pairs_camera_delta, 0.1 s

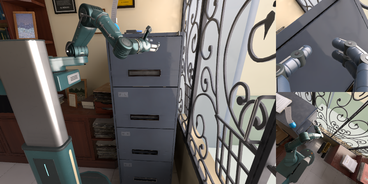R 83 -257 667, 64 -36 68, 69 66 -30, 27, tips 0 -21 122, 10 20 123, -10 20 123. Camera 1357, -2 -94 -33

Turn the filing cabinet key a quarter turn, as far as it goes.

position x=+51 y=-16 z=-13 rotation rx=+2.6 ry=+3.4 rz=-9.9 grip=+1 thumb thumb_x=+0 thumb_y=-1 thumb_z=+0 index index_x=+0 index_y=+1 index_z=+1 middle middle_x=+0 middle_y=+1 middle_z=+1
